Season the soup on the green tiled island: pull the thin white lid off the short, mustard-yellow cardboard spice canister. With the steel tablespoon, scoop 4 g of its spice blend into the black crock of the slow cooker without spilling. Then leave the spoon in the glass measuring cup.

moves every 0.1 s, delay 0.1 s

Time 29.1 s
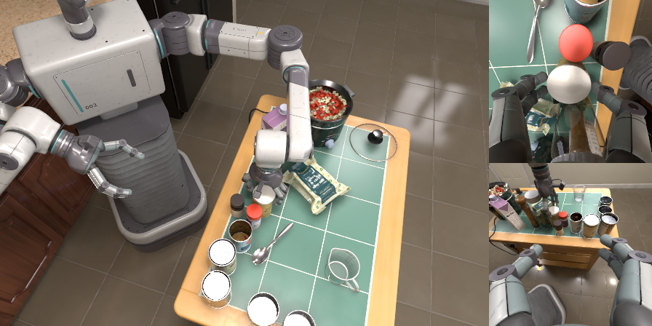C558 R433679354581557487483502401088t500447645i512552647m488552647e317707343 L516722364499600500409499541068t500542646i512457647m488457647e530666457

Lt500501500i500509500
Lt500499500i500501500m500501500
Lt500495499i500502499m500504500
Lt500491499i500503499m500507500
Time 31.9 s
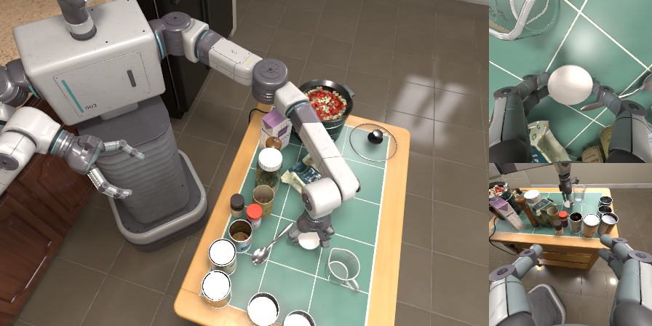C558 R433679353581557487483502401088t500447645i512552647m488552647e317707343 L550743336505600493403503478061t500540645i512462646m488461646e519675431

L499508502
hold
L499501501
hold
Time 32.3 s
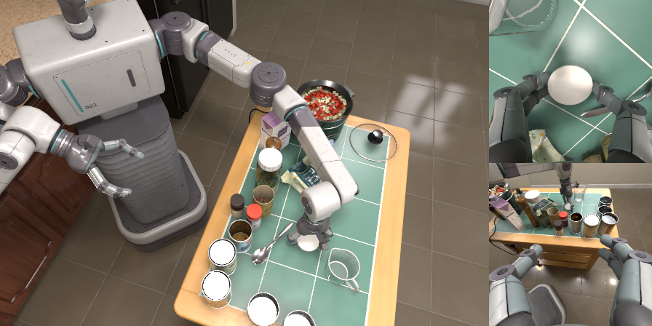C558 R432678354581557487483502401088t500447645i512552647m488552647e317707343 L550746336504600492403502478061t500540645i512462646m488461646e517677430

Lt500493500i500506500m500505500
Lt500498500i500502500m500502500
Lt500501500i500499500m500499500
Lt500501500i500499500m500499500
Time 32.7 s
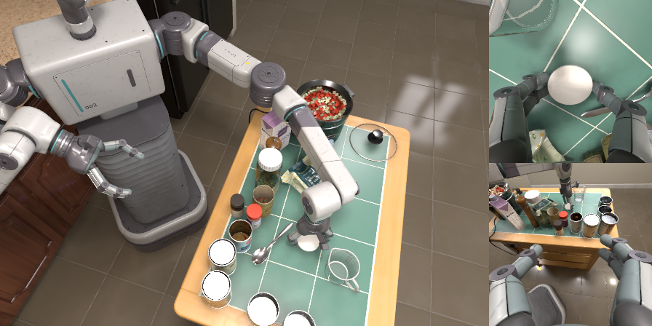C558 R433679354581557487483502401088t500447645i512552647m488552647e317707343 L550746336504600492403502478062t500541645i512461646m488461646e517677430

Lt500502500i500498500m500498500
Lt500503500i500498500m500498500
Lt500507500i500494500m500494500
Lt500513500i500490500m500489500
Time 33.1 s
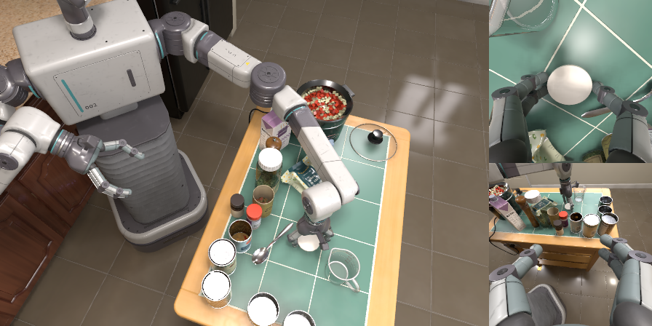C558 R433679354581557487483502401088t500447645i512552647m488552647e317707343 L550746336504600493403502478067t500542645i512458646m488458646e517677430

Lt500514500i500492500m500489500
Lt500512500m500491500
Lt500508500m500497500
Lm500501500
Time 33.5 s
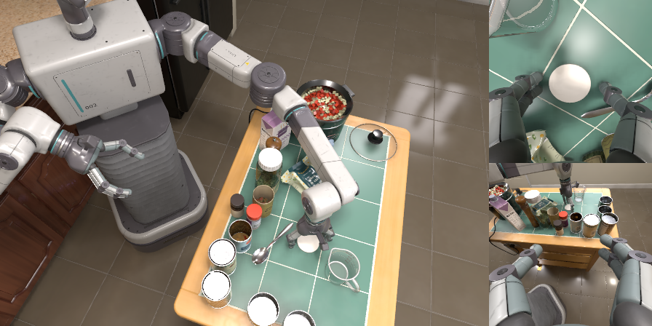C558 R433679354581557487483502401088t500447645i512552647m488552647e317707343 L550747336504600493403502478090t500555645i512450647m488447646e517677430

L498498502t500502500m500502500
L497490502t500500501m500503500
L496478503t500498501
L492461506500503499500t500495500
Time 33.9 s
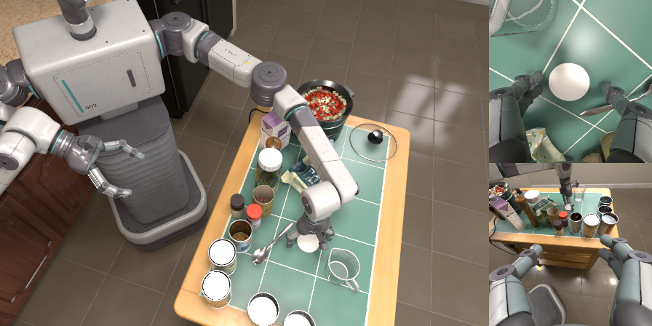C558 R433679353581557487483502401088t500447645i512552647m488552647e317707343 L550745336504600493403503478090t500557645i512450646m488449646e518677430

L486451511500507498500t500495500
L477448517499512498500
L471450521499516497500
L468454523500518497500t500499500
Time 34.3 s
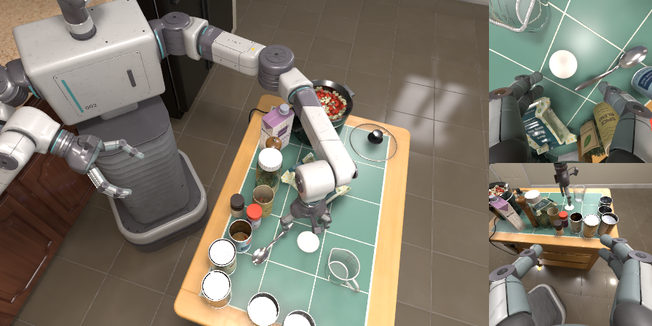C558 R433679354581557487483502401088t500447645i512552647m488552647e317707343 L543725341506599491401505490085t500552646i512450646m488450646e523668438

L467460524501518498500e508482520
L465472526503518499500
L465486528505517501500
L464500528507517503500
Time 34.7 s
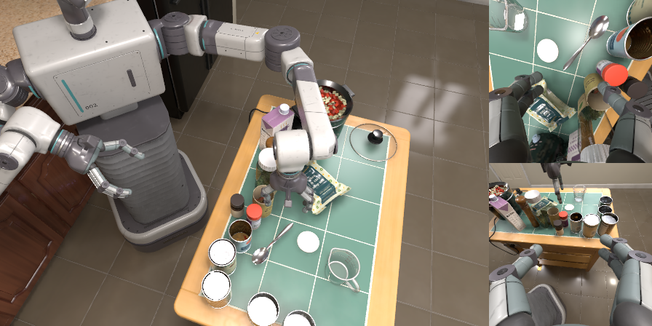C558 R433679354581557487483502401088t500447645i512552647m488552647e317707343 L527711353507599492402508519084t500551646i512450646m488450646e528661452

L467509528507515504500
L474512522506511504500
L481509516505508503500
L490504508503505501500
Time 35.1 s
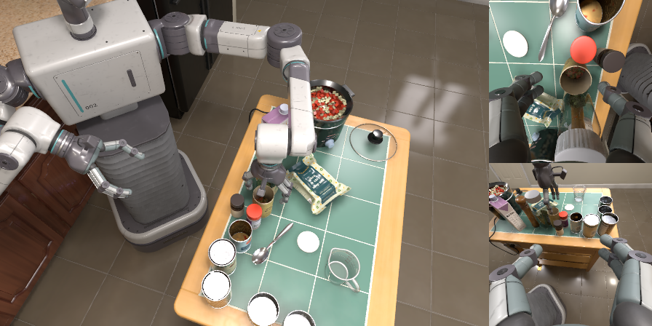C558 R433679354581557487483502401088t500447645i512552647m488552647e317707343 L517715362501600499407502536084t500551646i512450646m488450646e529663455

hold
hold
L500498501
L500499501
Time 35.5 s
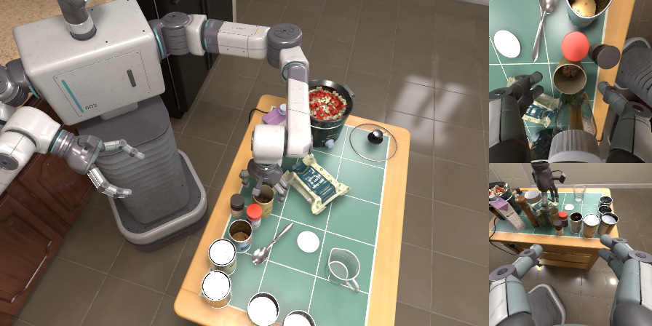C558 R433679354581557487483502401088t500447645i512552647m488552647e317707343 L515716363501600501408501539084t500551646i512450646m488450646e530663456

L500506502500499500500
L500513502501498500500
L500518502502498500500
L501519502502498500500
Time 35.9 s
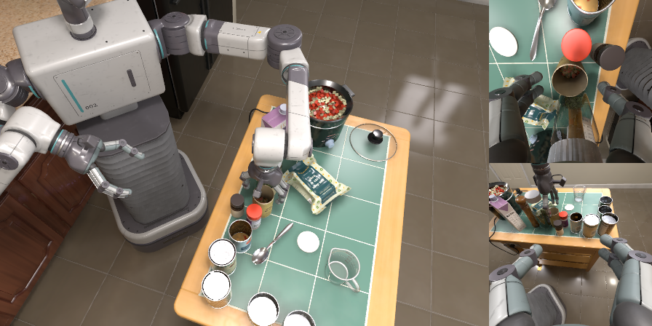C558 R433679354581557487483502401088t500447645i512552647m488552647e317707343 L516721363501600502407500537084t500551646i512450646m488450646e530665455

L501519502502498499500
L500517502502498499500
L499509502
hold
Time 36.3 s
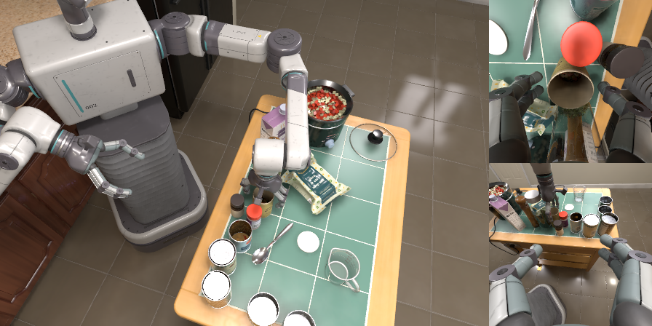C558 R433679354581557487483502401088t500447645i512552647m488552647e317707343 L516728364501600505406500534084t500551646i512450646m488450646e530667454

hold
hold
Lt500495500i500506500m500506500
Lt500489500i500511500m500512500
Lt500489500i500512500m500512500
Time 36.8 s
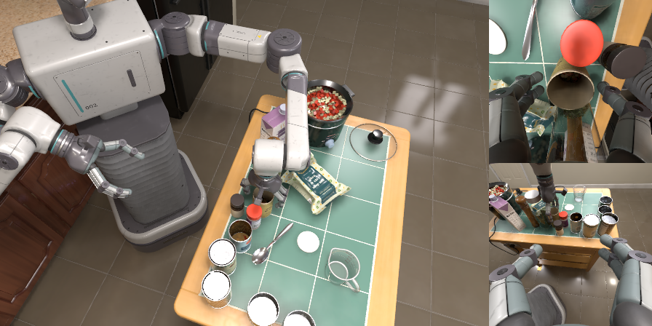C558 R433679354581557487483502401088t500447645i512552647m488552647e317707343 L516728364501600505406500534079t500549646i512453646m488453646e530667455

Lt500492500i500512500m500512500
Lt500495500i500512500m500512500
Lt500493500i500506500m500506500
Lt500499500i500500499m500499500
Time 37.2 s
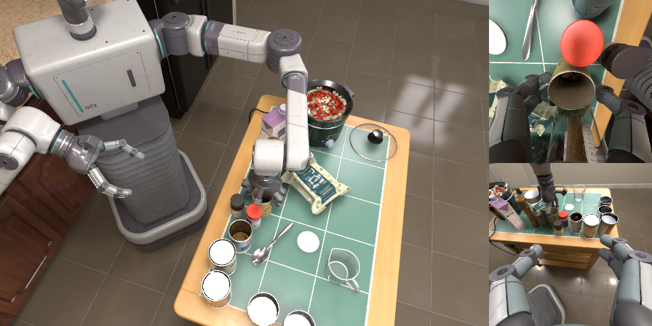C558 R433679354581557487483502401088t500447645i512552647m488552647e317707343 L516728364501600505406500534057t500540646i512466647m488466647e530667455

L499499501t500491498i500504499m500504499
Lt500484497i500511498m500511498
Lt500480496i500516497m500516497
hold
Lt500479496i500517497m500517497
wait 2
R502499500499500499500 L501490500
R506500500498500499500 L503481499
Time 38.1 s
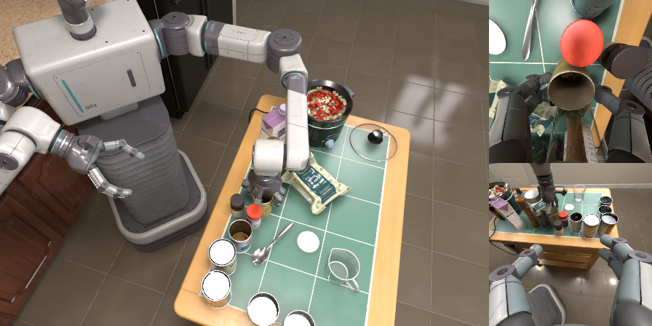C558 R433679354581557487483502401088t500447645i512552647m488552647e317707343 L516728364501600505406500534053t500537645i512466646m488467647e530667455

R510502500497500499500 L504473498
R513502499496500498500 L504469498e497487494
R517503498496500497500 L503465498
R521504497495500496500 L502462498
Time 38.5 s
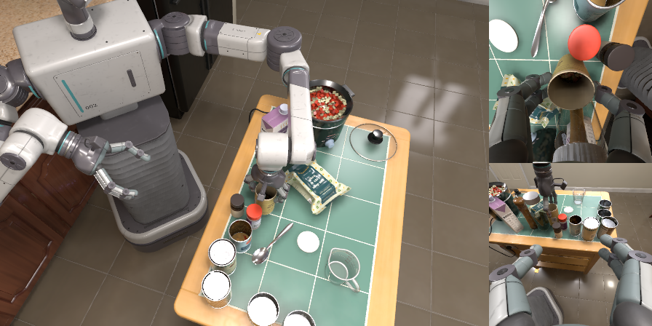C558 R437680353582555485483498401088t500447645i512552647m488552647e320707343 L518719363501600505406499534053t500537645i512466646m488467647e529664454

R525506497493500496500 L502463498
R527506497492501495500 L501461497
R528505497493501495500 L498461492
R528505497493500495500 L493463487500499501500
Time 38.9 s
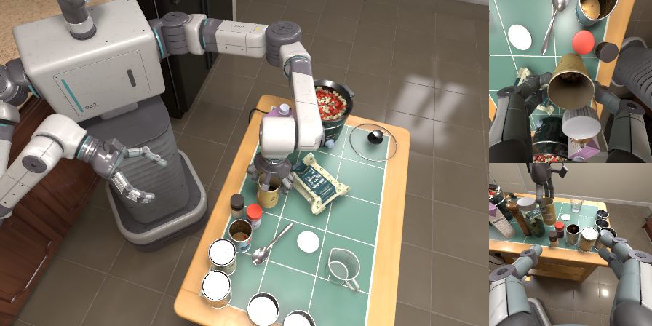C558 R448682351585548480483490402088t500447645i512552647m488552647e325709343 L519703362501600505406500534053t500537645i512466646m488467647e528658452

R528505496492500495500 L487470482498495504500
R528506496492501496500 L482479480496491507500
R527506497493501496500 L482488483495489510500
R528505497493501495500e519509505 L483492486494488512500
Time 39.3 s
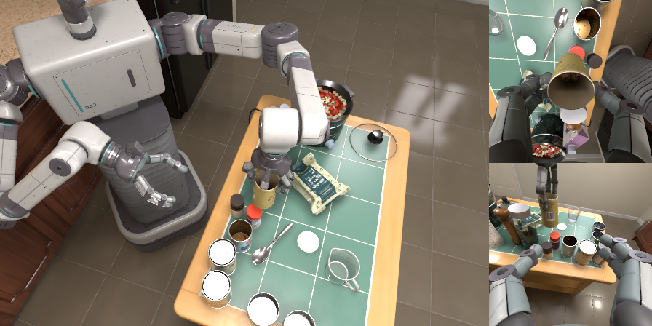C558 R462685349588540474481480404088t500447645i512552647m488552647e334712344 L514691353493600501404494526053t500537645i512466646m488467647e524655444

R526505497493501496500e517509506 L485494488494487512500
R524505498493500496500e516507505 L484494488495487513500
R519503498494500496500 L483494488496487514500
R514503498496501497500 L483496488496488513500
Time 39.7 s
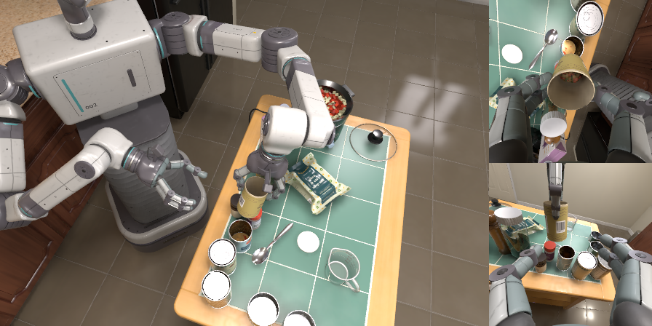C558 R472687348590532470479473406088t500447645i512552647m488552647e340714346 L508689348479597492403480511053t500537645i512466646m488467647e524657444

R510501498497501498500 L485495489497490511500
R507500500498500499500 L488495492498492510500e499504497
R503500500 L492496495499495506500
L497497499499498502500
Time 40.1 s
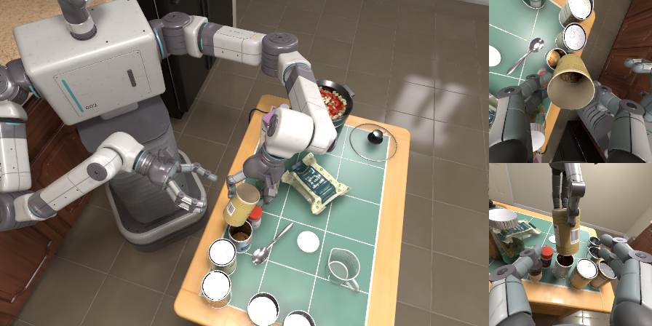C558 R478689347591528469478469408088t500447645i512552647m488552647e343715347 L502687343463591483407462497053t500537645i512466646m488467647e525660443

hold
hold
hold
hold
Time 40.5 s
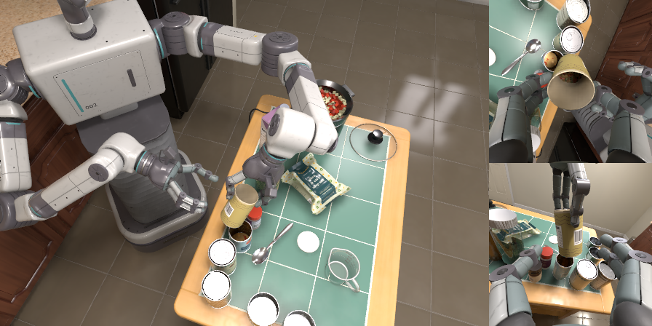C558 R478689347591528469478469408088t500447645i512552647m488552647e343716347 L502687343463591482408462497053t500537645i512466646m488467647e525660444

R498497501
R497496501 L497499500
hold
hold
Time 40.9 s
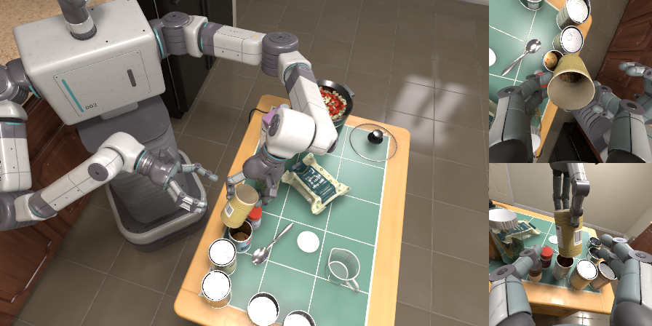C558 R478688347591528469478469408088t500447645i512552647m488552647e343715347 L502687343463591482408462497053t500537645i512466646m488467647e525661444

L499498501
hold
R501500500
R508503497
R516506494
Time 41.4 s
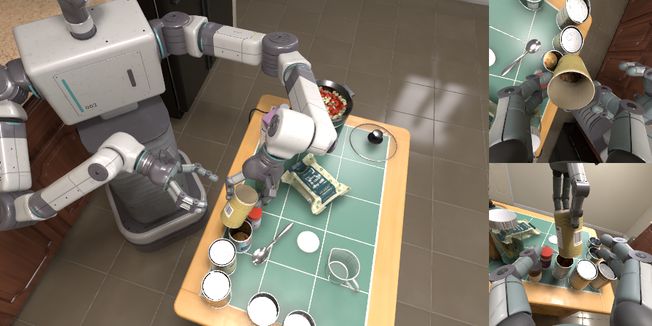C558 R478689347591528469478469408088t500447645i512552647m488552647e343715347 L502688343463591482408462497053t500537645i512466646m488467647e525661444

R522509492
R525510491499500501500
R526511491
R524510491
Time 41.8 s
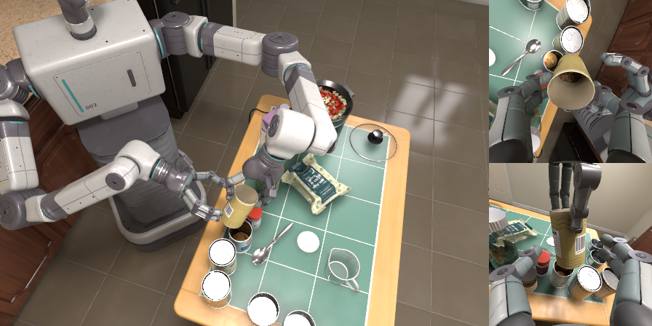C558 R488693343590529468478468408088t500447645i512552647m488552647e349715348 L502688342463591482408462497053t500537645i512466646m488467647e525661444

R520509492
R514506494500500500500
R507502497
hold
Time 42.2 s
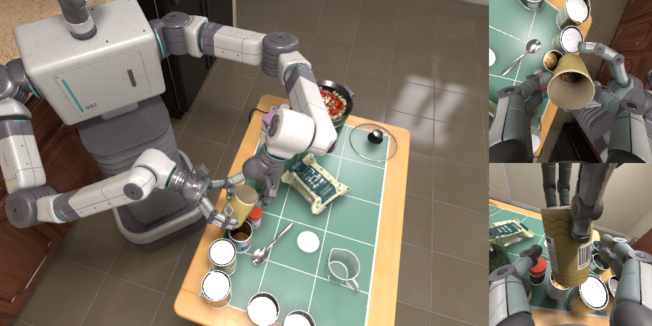C558 R497697340590529468478468408088t500447645i512552647m488552647e356714349 L502688342463591482408462497053t500537645i512466646m488467647e525661444

hold
Rt500504500i500499500m500499500
R498499501t500510500i500494500m500494500
Rt500513500i500489500m500489500
Rt500509500i500489500m500489500
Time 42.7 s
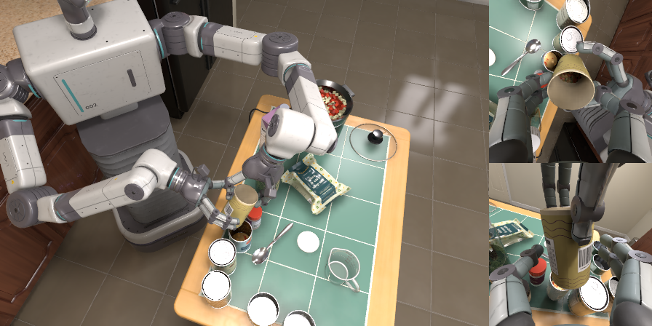C558 R497697340590529468478468408083t500451645i512551647m488551647e356714349 L502688343463591482408462497053t500537645i512466646m488467647e525661444

Rt500505500i500489500m500489500
Ri500488500m500488500
Rt500505500i500488500m500488500
Rt500506500i500499500m500495500
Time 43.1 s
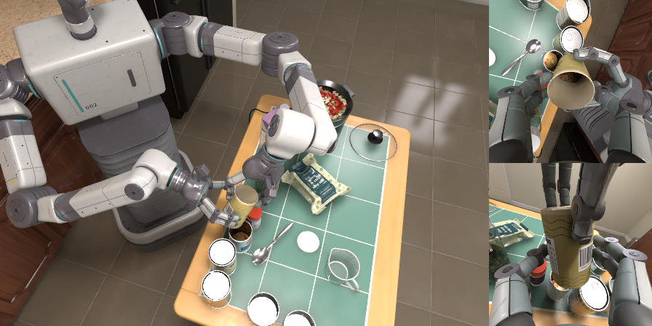C558 R497697340590529468478468408061t500460646i512537647m488537647e356714349 L502688343463591482408462497053t500537645i512466646m488467647e525661444

Rt500507499i500497499m500498499
Rt500514498i500491498m500492498
Rt500521495i500484496m500485496
hold
Rt500521495i500482496m500483496
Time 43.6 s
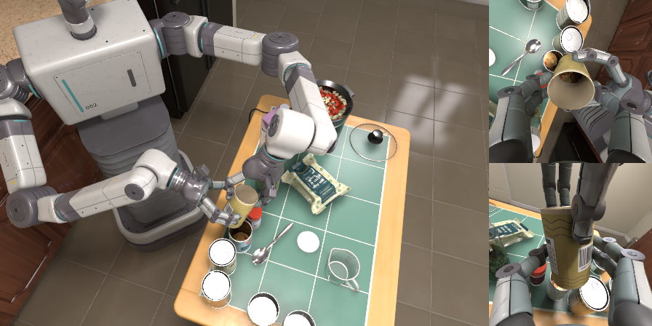C558 R497697340590529468478468408055t500463645i512535646m488535646e356714349 L502688343463591482408462497054t500537645i512466647m488467647e525661444

Ri500483497m500483497
hold
Lt500482496i500514497m500514497
Lt500486498i500511499m500511498
Lt500501504i500499502m500498502
Lt500522504i500480503m500479503
R498497501500500500500 Lt500535500i500464501m500464501
Li500468498
Lt500518496m500481497
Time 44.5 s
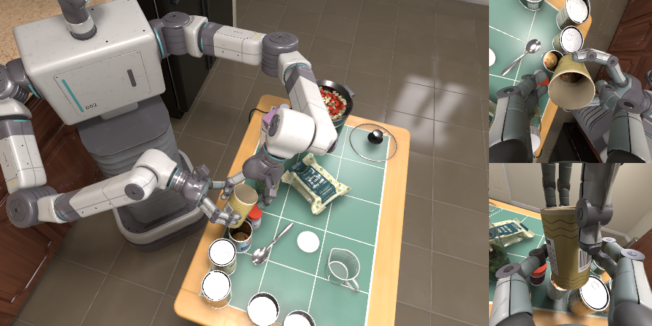C558 R497697340590530468478468408055t500463645i512535646m488534646e356714349 L502687343463591482408462497091t500556650i512448650m488448650e525661444

Lt500507497i500490497m500490497
Lt500504498
L498498501t500500499i500500499m500499499
L501491503t500493500i500508500m500507500
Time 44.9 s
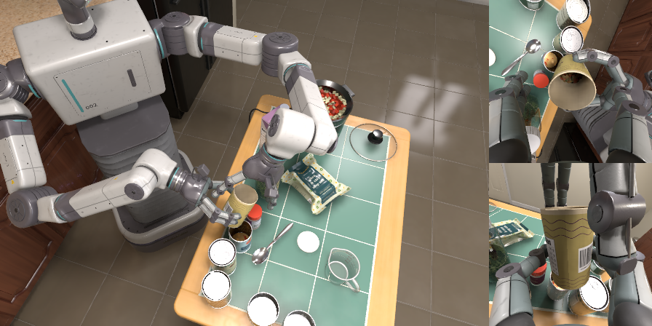C558 R497697340590530468478468408055t500463645i512535646m488534646e356714349 L502688342463591482408462497126t500574645i512427647m488427647e525661444

L506482505t500487500i500512500m500512500
L514475506501494499500t500488500i500512500m500511500
L520476505503487497500t500491500i500511500m500510500
R498498500 L524487501506480495500t500494500i500511500m500510500
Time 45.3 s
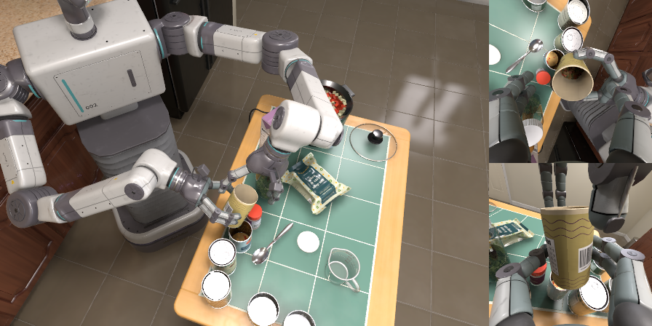C558 R497697340590530468478468408055t500463645i512535646m488534646e356714349 L505682344464591482408462494107t500563646i512439647m488439647e525658444

R498497498 L524501496507474494500t500495500i500511500m500510500
R497497496500499501500 L525510494506470493500t500495499i500511499m500510499
R497495494 L525511494504468493500t500493499i500511494m500510497
R496494494499498502500 L524512495503468494500t500492499i500512489m500511492
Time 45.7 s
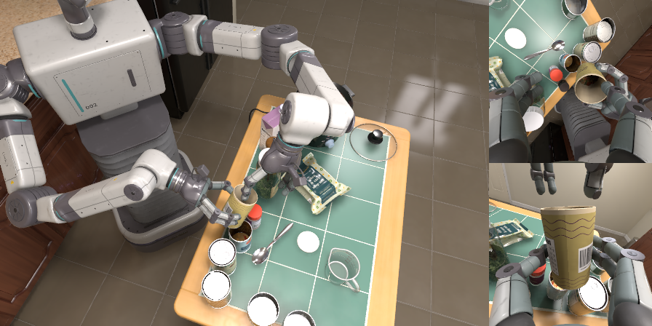C558 R497697339590530469479468408055t500463645i512535646m488534646e356713349 L516681343478595480414471459087t500556646i512452647m488450647e524654444

R496493493499497502500 L522513495502468495500t500491500i500513486m500513487
R495492491499497502500 L520515496502468497500t500491496i500511489m500512487
R494492489499497502500 L518517496501468498500t500491493i500511494m500511491
R494491488499497502500 L514520498501468499500t500491489i500510498m500510496e499499499
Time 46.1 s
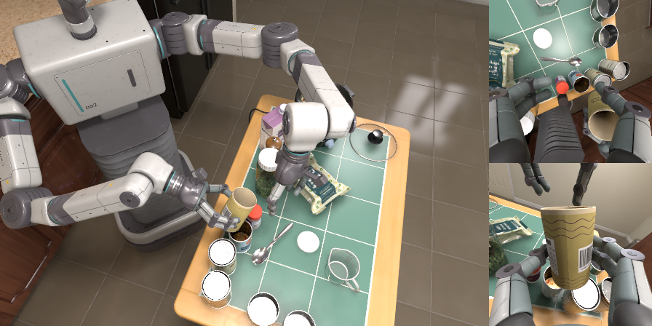C558 R496695336590532471483466407055t500463645i512535646m488534646e355710346 L527688341495597477440479423060t500545644i512469633m488467635e524654445

R494490488499496502500 L511521499501468500500t500488488i500506500m500509499e499502498
R494490488498496502500 L508522500500468501500t500490491i500505500m500505500e500506496
R495491488498496502500 L506526500500468502500t500492495m500504500e499507494
R496492490499497501500 L505527501500469503500t500494499e499508494
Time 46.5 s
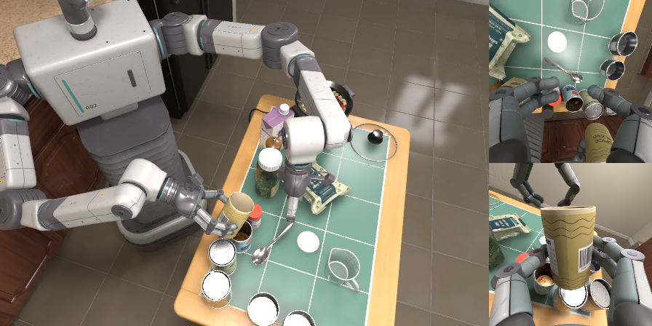C558 R494692331591535476489464407055t500463645i512535646m488534646e353706343 L533697340505598479482480404037t500531631i512477631m488477631e525655446

R495490491499497501500 L503526501500468503500t500495500
R495496493 L502530503500467503500t500496500
R496494493499498501500 L502528501499468503500t500494499i500502499m500502499
R497495495 L502531502499468503500t500497500i500499500m500500499
